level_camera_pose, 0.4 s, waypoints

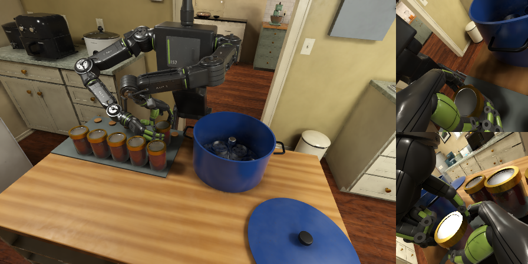R -136 520 683, 93 30 20, 21 0 -98, 61, tips 16 8 125, 23 85 126, 5 84 125, -10 43 56, -22 42 51. L -131 486 688, 1 100 0, -74 1 -67, 63, tips 22 -7 124, 23 -87 125, 4 -85 125, -11 -43 56, -22 -41 51. Base. Camera 596, 3 60 80, 100 -5 0
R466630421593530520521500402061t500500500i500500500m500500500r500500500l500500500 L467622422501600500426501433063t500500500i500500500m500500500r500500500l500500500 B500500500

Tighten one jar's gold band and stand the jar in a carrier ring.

R466630421593530521522501402066t500496500i500503500m500503500 L467622422501600500425501434048t486467494i500518499m502515498l501501501
